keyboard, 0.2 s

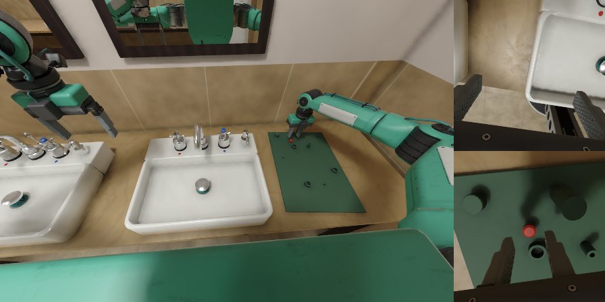R 354 563 576, 1 100 0, 100 -1 8, 37. L -361 276 288, 0 100 0, 100 1 8, 110. Base. Camera 627, 0 77 63, 100 0 0

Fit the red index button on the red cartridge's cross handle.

R> a2
